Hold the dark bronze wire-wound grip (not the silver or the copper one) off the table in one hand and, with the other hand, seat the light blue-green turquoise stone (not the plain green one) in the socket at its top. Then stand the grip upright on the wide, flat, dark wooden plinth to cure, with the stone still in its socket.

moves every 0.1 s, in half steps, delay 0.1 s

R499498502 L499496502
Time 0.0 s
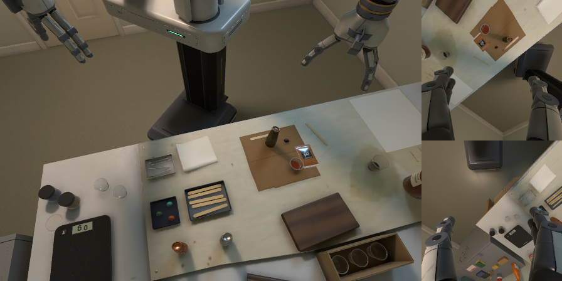C561 R410586367500600500585500448126t500425646i512574647m488574647e411535391 L579600354501600500414500551126t500575645i512426647m488426647e562546372

R499502502 L499502502
R498514504e500516500 L499514502e500518500
R498530504e499534502 L498530504e499534502
R499544502e500546500 L498542504e499546502
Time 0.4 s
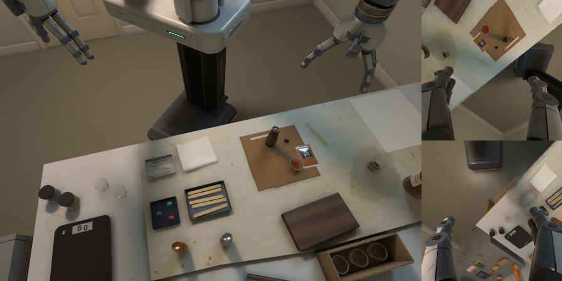C561 R410589367499600500585500448126t500425646i512574647m488574647e411537391 L579602354500600500414500551126t500575645i512426647m488426647e562548372

R499552502e500554500 L499552502e500552500
R499554502e500554500 L499554502e500554500
R499540502e500542500 L499540502e500542500
R499538502e500540500 L499536502e500538500
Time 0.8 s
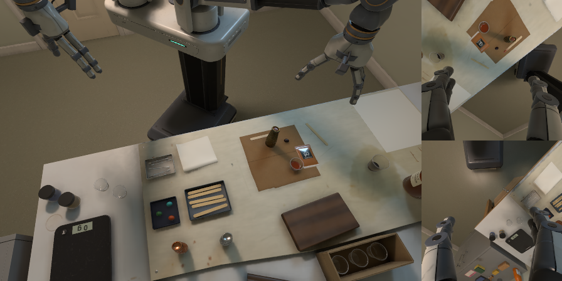C561 R410600367500600500585500448126t500425646i512574647m488574647e411548391 L579613354500600500414500551126t500575645i512426647m488426647e562558372

R498536504e499538502 L499534502e500538500
R498538504e499540502 L499538502e500540500
R499534502e500538500 L498534504e499538502
R499528502e500532500 L498528504e500532500
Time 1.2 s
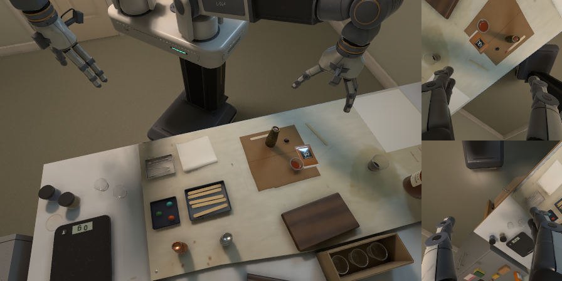C561 R410607367500600500585500448126t500425646i512574647m488574647e411556391 L579620354500600500414500551126t500575645i512426647m488426647e562567372

R499514502e500520500 L499514502e503518499
hold
hold
hold
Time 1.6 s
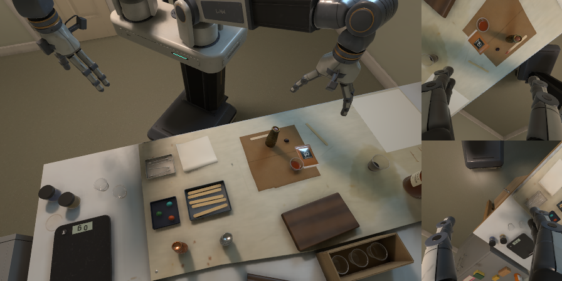C561 R410611367500600500585500448126t500425646i512574647m488574647e411560391 L579624354500600500414500551126t500575645i512426647m488426647e563571372

hold
hold
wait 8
L480498491500502500500t500498500i500502500m500502500
L457498479500504500500t500490500i500510500m500510500
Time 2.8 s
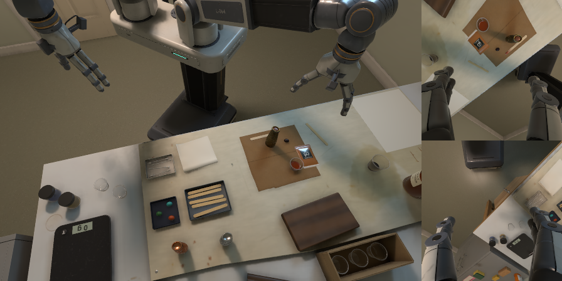C561 R410611367500600500585500448126t500425646i512574647m488574647e411560391 L578625354500600500414500551126t500575645i512426647m488426647e563571372

L436500467500506500500t500488500i500512500m500512500
L424502460500508500500t500489500i500511500m500511500
L417504456500510500500t500492500i500511500m500511500
L415504455500510500500t500494500i500511500m500511500
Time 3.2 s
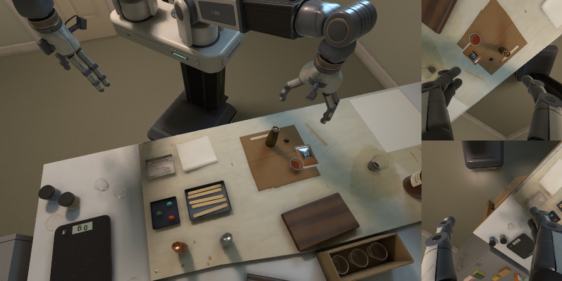C561 R410611367499600500585500448126t500425646i512574647m488574647e411560391 L565625346501600500417500556105t500562646i512440647m488440647e553572367

L415504455499510502500t500495500i500511500m500511500
L415506455499510502500t500494499i500511499m500511499
L415506455499510502500t500493500i500511495m500511495
L413508454499510502500t500492500i500512490m500512490
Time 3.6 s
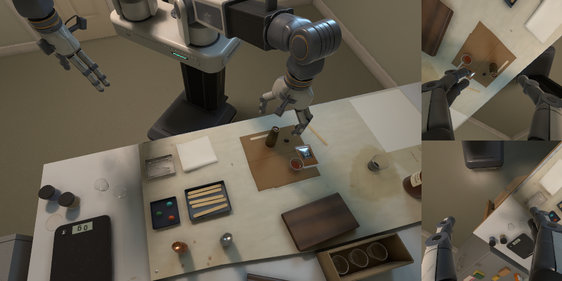C561 R410611367499600500585500448126t500425646i512574647m488574647e411560391 L549627338500600501421500561087t500555646i512452647m488452647e538573358

L413508454500512500500t500491499i500513485m500513485
L415510455500512500500t500491496i500511489m500511489
L415510455499512502500t500491492i500510494m500510494
L415512455499512502500t500491488i500510498m500510498
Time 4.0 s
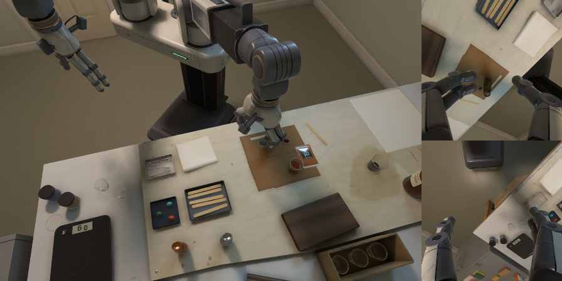C561 R410611367499600500585500448126t500425646i512574647m488574647e411560391 L529630326501600501427500568056t500543643i512470632m488470632e523575349

L415514455499512502500t500489487i500513499m500513499
L417516456499512502500t500490492i500511500m500511500
L417518456501514503500t500492496i500505500m500505500
L417522456502514501500t500494499i500504500m500504500
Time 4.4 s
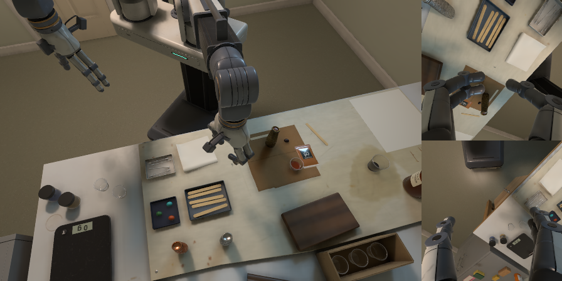C561 R410611367500600500585500448126t500425646i512574647m488574647e411560391 L511633316500600501433499575030t500530630i512483631m488483631e509578340

L419524457500514500500t500495500
L419526457499516502500t500492500
L420530458499518502500
L423534457499518502500t500494500
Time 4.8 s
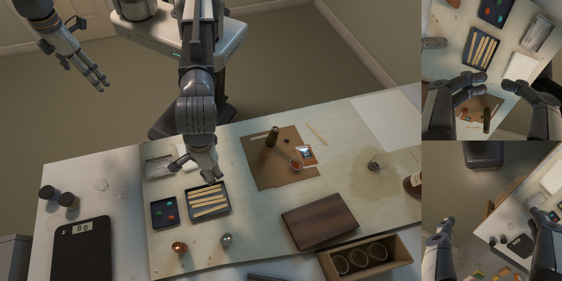C561 R410611367500600500585500448126t500425646i512574647m488574647e411560391 L494639306499600502442498582019t500522629i512485631m488485631e495582331

L424540460499518502500t500495500
L427544462499520502500t500500499i500501500m500501500
L433554465500522500500t500498499i500503499m500503499
L439562466500524500500t500498500i500499500m500499500
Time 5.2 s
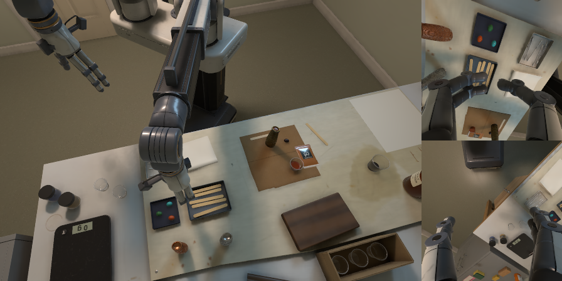C561 R410611367500600500585500448126t500425646i512574647m488574647e411560391 L478649297499600502455498589015t500518629i512486631m488486631e481590321

L449572472499526502500i500499500m500499500
L459576479499526502500
L475570488500524500500
L487556495500518500500
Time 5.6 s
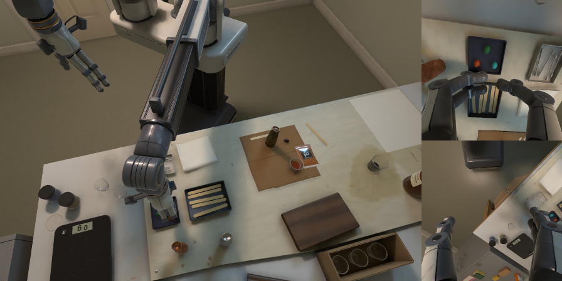C561 R410611367500600500585500448126t500425646i512574647m488574647e411560391 L468665291500600503472497596013t500515629i512486631m488486631e472602315

L497532501499510502500
hold
hold
L501494503500500500500
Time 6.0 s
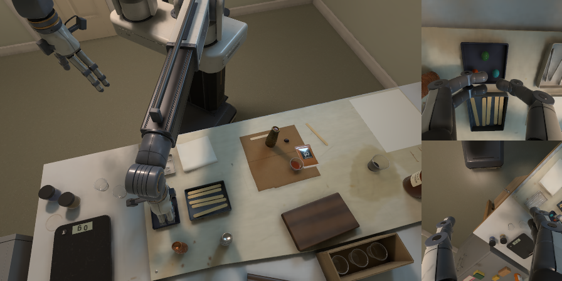C561 R410611367500600500585500448126t500425646i512574647m488574647e411560391 L467671291499600503478497598013t500515629i512486631m488486631e470610314

L501498503
L499506506
L499516511
L500524512498500499500
L500526509
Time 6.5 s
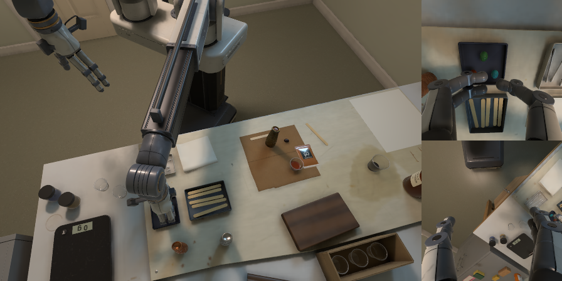C561 R410611367500600500585500448126t500425646i512574647m488574647e411560391 L467672291499600503478497598013t500515629i512486631m488486631e470611314

L499522506
L499514502
L502508496
L503502490
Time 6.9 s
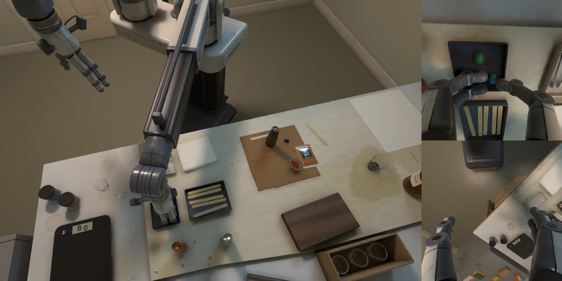C561 R410611367500600500585500448126t500425646i512574647m488574647e411560391 L467678293500600503478497598013t500515629i512486631m488486631e470616316

L504500484
L504500484
hold
L500500504
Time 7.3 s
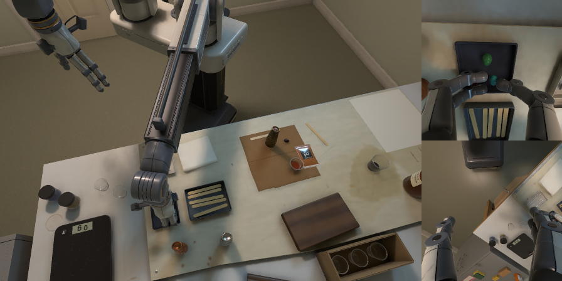C561 R410611367500600500585500448126t500425646i512574647m488574647e411560391 L468679289500600503478497598013t500515629i512486631m488486631e470616312

L498502508
L498502508
L500502504
hold
